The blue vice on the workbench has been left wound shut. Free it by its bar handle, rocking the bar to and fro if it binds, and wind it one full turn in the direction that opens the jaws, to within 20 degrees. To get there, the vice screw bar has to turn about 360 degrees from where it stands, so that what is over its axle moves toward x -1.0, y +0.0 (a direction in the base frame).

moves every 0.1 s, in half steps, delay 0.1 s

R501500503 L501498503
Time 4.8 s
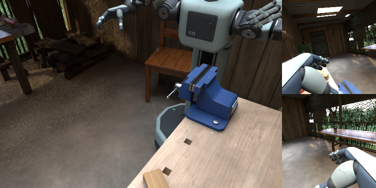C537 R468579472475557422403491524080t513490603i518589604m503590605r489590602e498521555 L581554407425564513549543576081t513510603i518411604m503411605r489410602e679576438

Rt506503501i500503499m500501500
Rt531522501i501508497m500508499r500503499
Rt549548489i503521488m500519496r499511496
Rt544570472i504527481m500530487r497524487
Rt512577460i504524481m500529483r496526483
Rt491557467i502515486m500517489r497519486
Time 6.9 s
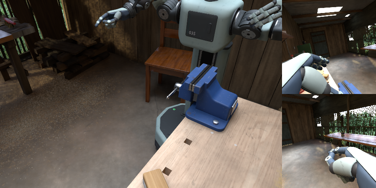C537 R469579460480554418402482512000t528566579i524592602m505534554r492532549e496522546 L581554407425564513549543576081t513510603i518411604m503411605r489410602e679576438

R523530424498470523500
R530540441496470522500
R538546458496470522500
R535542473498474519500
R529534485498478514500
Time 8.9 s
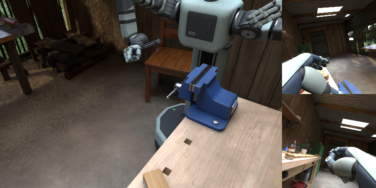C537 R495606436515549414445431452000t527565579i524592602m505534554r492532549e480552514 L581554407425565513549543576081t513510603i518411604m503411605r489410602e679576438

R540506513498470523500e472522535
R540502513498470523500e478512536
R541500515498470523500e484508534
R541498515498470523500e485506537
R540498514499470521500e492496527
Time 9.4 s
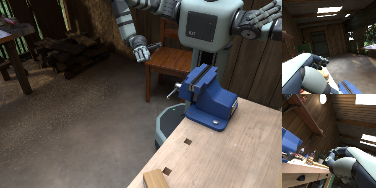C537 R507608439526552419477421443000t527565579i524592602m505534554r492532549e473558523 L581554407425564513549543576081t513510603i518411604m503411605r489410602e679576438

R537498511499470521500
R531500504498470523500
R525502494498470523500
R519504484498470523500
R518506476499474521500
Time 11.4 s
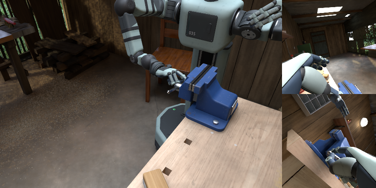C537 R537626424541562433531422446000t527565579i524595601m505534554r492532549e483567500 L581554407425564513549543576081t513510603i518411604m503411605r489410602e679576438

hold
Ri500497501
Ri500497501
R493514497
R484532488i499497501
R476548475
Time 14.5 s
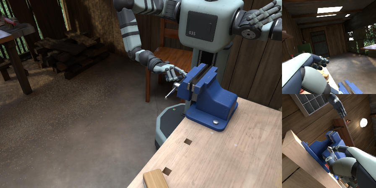C537 R534622425540562433532422447000t527565579i530599598m505534554r492532549e482563503 L581554407425564513549543576081t513510603i518411604m503411605r489410602e680576438

Ri499492504
R496498505i498492503
R481486516i497492503
R463472531i497492503
R444458544i497493503
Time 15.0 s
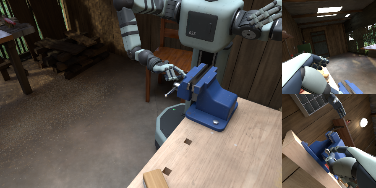C537 R532620427540563433532422446000t527565579i529591602m505534554r492532549e480560507 L581554406425564513549543576081t513510603i518411604m503411605r489410602e680576438

R433448552i496501500
R431446556i497505499
R438452550i498505498
R464470529i499503499
hold
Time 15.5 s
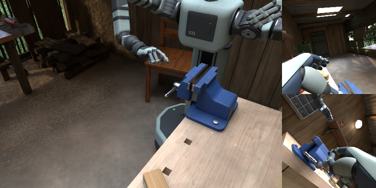C537 R516608439540562433532422447000t527565579i524591603m505534554r492532549e476551524 L581554407425564513549543576081t513510603i518411604m503411605r489410602e680576438

hold
hold
hold
Rt500493508i499500500m500499504r500499501
Rt497472522i497499501m500500520r500495512
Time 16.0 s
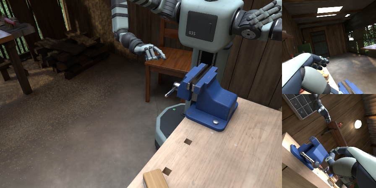C537 R515607440540562433532422446000t527565579i524592602m505534554r492532549e476550525 L581554407425564513549543576081t513510603i518411604m503411605r489410602e680576438

Rt492447527i495498502m499525546r499510541
Rt489435518i495497502m499545546r498537552
Rt488447505m499554531r498560540
Rt491467497m500539509r499548517
Rm500520500
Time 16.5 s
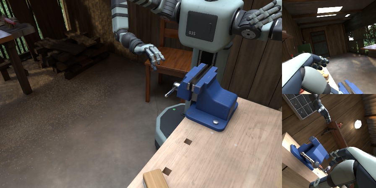C537 R515607440540562433532422446072t516499606i518589604m504577606r490570604e476550525 L581554407425564513549543576081t513510603i518411604m503411605r489410602e680576438

Rr500512498
hold
hold
hold
Rr500501500
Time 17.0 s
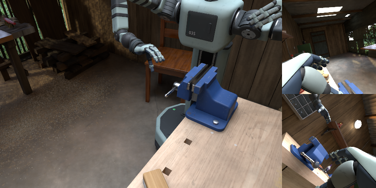C537 R515607440540562433532422446080t513489603i518589604m504589605r490589602e476550525 L581554407425564513549543576081t513510603i518411604m503411605r489410602e680576438

hold
hold
hold
hold
hold
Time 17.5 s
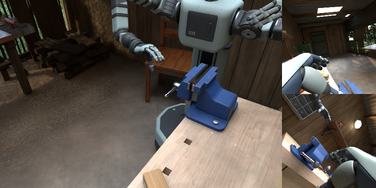C537 R515607440540562433532422446080t513489603i518589604m504589605r490590602e476550525 L581554407425564513549543576081t513510603i518411604m503411605r489410602e680576438

hold
hold
hold
hold
hold
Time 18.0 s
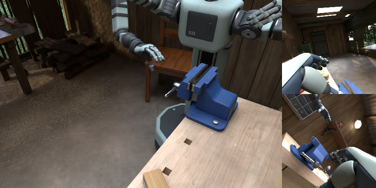C537 R515607440540562433532422446080t513489603i518589604m504589605r490590602e476550525 L581554407425564513549543576081t513510603i518411604m503411605r489410602e680576438

done
